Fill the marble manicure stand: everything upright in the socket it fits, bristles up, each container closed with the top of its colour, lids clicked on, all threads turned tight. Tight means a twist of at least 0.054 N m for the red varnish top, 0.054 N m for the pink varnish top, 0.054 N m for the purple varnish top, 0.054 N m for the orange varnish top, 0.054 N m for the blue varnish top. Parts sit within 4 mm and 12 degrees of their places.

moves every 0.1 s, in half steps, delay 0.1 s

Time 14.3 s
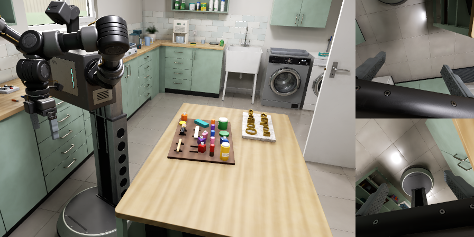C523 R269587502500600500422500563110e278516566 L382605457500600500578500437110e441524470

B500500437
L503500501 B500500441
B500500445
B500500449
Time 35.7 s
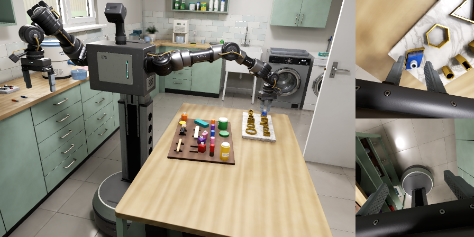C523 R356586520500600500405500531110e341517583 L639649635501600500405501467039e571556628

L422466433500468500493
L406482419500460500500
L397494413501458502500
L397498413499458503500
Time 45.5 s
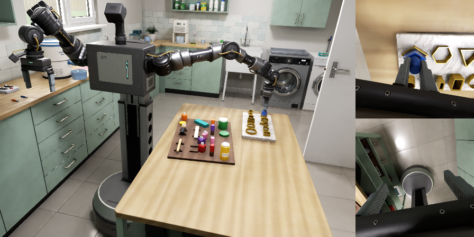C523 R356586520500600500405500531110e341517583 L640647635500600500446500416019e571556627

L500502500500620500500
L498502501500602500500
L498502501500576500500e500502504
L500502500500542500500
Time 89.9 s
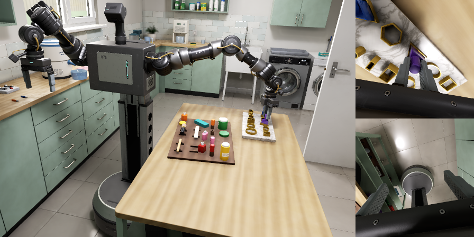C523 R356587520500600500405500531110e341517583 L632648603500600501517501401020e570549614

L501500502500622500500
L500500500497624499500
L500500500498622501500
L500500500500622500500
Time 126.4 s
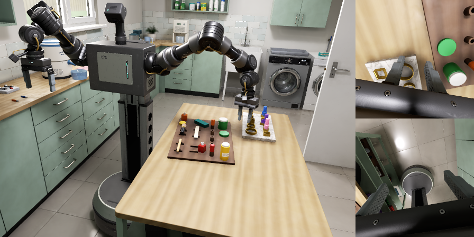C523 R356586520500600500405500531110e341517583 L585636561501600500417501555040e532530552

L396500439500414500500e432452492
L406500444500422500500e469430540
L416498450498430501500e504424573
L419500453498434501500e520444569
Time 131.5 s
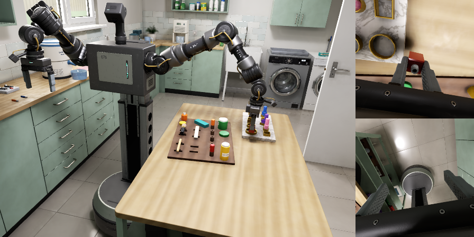C523 R356587520500600500405500531110e341517583 L601644561499600500467500406027e558530588

L611508553499488498500
L587514542499490498500
L559516529
L530510513
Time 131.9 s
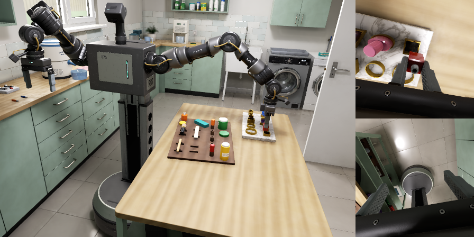C523 R356586520500600500405500531110e341517583 L621646570499600500474500403027e564541592

L509502504502498499500
L500498500
hold
hold
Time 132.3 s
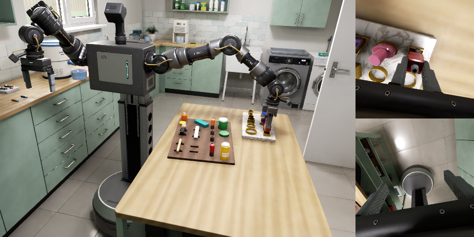C523 R356587520500600500405500531110e341517583 L623647571500600501475500403027e566545592

L500504500
L500508500499500498500
L498516501
L497520499
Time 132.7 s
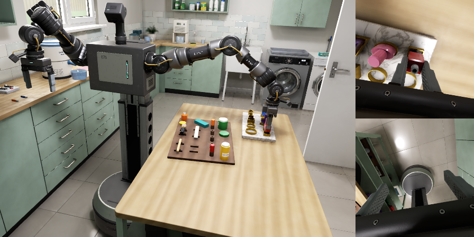C523 R356587520500600500405500531110e341517583 L624648571500600500475500403027e566545592

L497524499
L500524500
L500520500
L500512500
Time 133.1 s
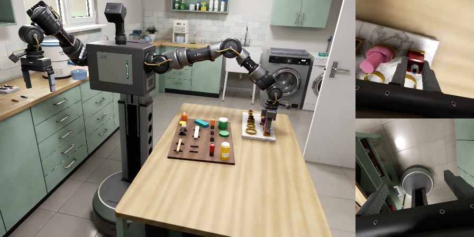C523 R356587520500600500405500531110e341517583 L623653571501600500475500403027e567548592

L498506501
hold
hold
hold
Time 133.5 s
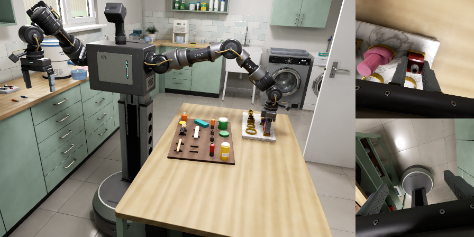C523 R356587520500600500405500531110e341517583 L623654571501600500475500403027e567549592

hold
L500500500500500500513
hold
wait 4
L498492501
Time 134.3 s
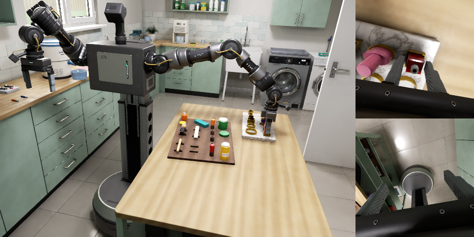C523 R356587520500600500405500531110e341517583 L623654571501600500475500403040e567549592

L498480501
L496462497500498500500
L489444492500496500500
L468436479500490500500
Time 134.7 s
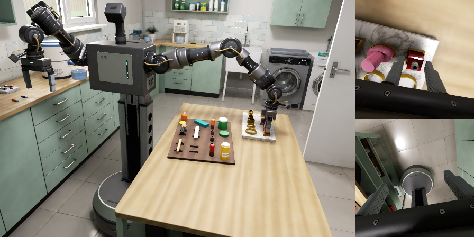C523 R356587520500600500405500531110e341517583 L623651571501600500476500403040e567547592

L439438463500482500500
L413446445500474500492
L399450437500470500500e458428489
L395462432501468502500e461442487
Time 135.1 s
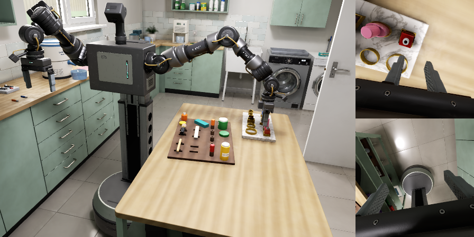C523 R356586520500600500405500531110e341517583 L613639565501600500487500401040e561534592

L395476432499468503500e467458486
L394488431499468503500e476472486
L393496433501468502500e480480481
L395498432500468500500e483488477
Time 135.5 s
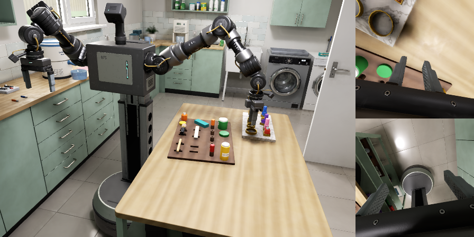C523 R356587520500600500405500531110e341517583 L592634551501600500508500400032e554524589

L392502432500468500500e485494472
L391500430498468501500e484498467
L391500430499466503500
L395500432499468503500
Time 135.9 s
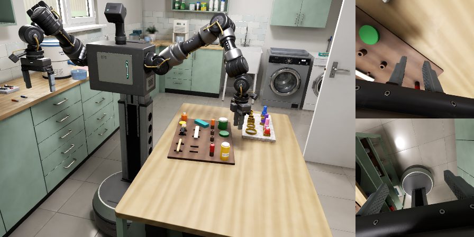C523 R356586520500600500405500531110e341517583 L571634538501600500530500405032e551522584

L393500433501468502500
L399510437500470500500
L413530445500474500500
L437546459498480501500
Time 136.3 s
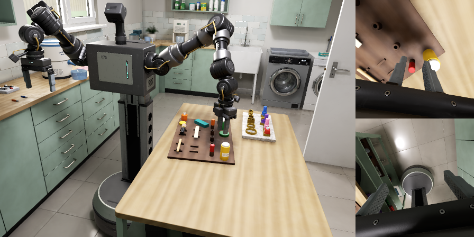C523 R356586520500600500405500531110e341517583 L550634524501600501550500413032e547524574

L464550476499488503500e497534461
L485540490e498524476
L496520497498498501500
hold
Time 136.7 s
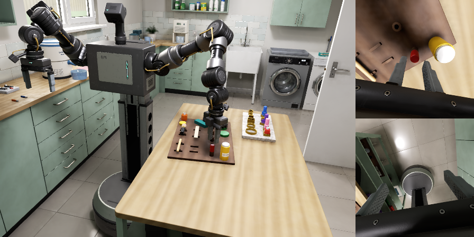C523 R356587520500600500405500531110e341517583 L541643519500600501558501419032e545530565

hold
L498498501
hold
hold
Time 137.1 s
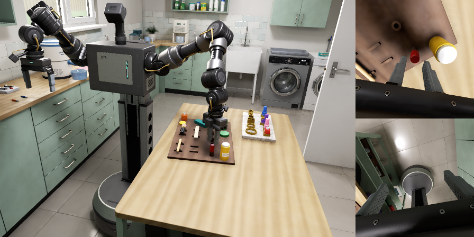C523 R356587520500600500405500531110e341517583 L541644519500600500559500419032e546530565

L500506500
L500512500
L500524500
L500532500500498500500
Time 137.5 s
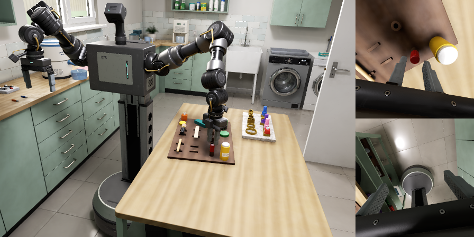C523 R356587520500600500405500531110e341517583 L541645519500600500559500419032e546531565

L500536500
L501534502
L500524500
L498512501
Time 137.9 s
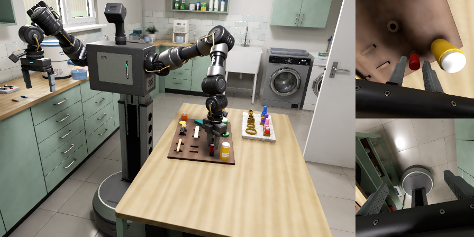C523 R356587520500600500405500531110e341517583 L541651518500600500559500420032e547536562

L498504501
hold
hold
L500500500500500500468
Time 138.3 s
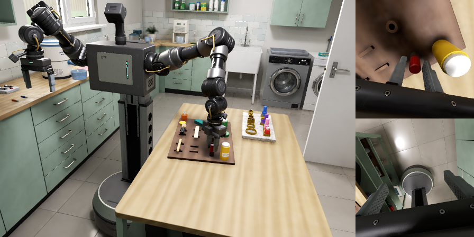C523 R356587520500600500405500531110e341517583 L541653519500600500559500420032e547537562

hold
hold
hold
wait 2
L501488502
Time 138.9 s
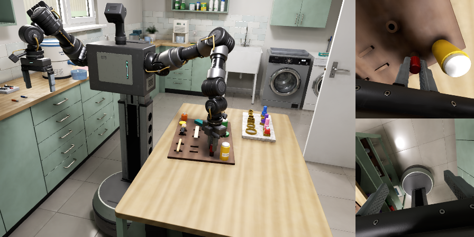C523 R356587520500600500405500531110e341517583 L541653518500600500559500420019e547537562

L501474502
L500450500
L501432502500498500500
L516428512500490500500
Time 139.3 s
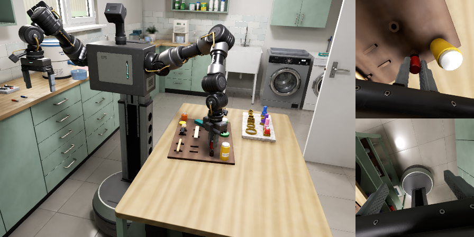C523 R356587520500600500405500531110e341517583 L541647518500600500559500420019e547534564

L538438527502476499500
L567462543502460499500e522478556
L593484557500446500500e533492564
L605498568501438502500
